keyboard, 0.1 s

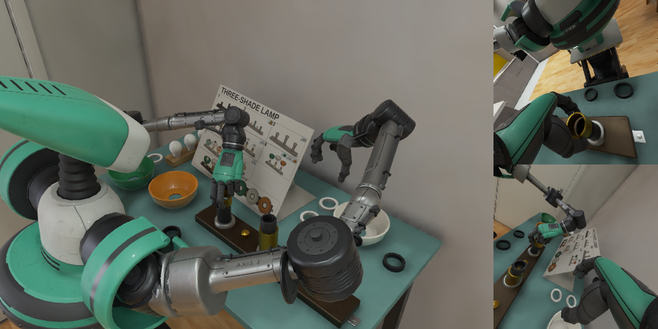R 186 550 778, -8 99 12, -57 -14 81, 65, tips 15 7 124, 23 86 125, 6 86 125, -10 40 66, -22 39 60. L -74 705 859, 0 100 1, 26 -1 97, 42, tips 15 -17 124, 24 -74 125, 6 -74 125, -10 -42 56, -22 -42 51. Base. Camera 823, -1 57 82, 100 1 0

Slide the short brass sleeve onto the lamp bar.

R> x1 L> f7 x14
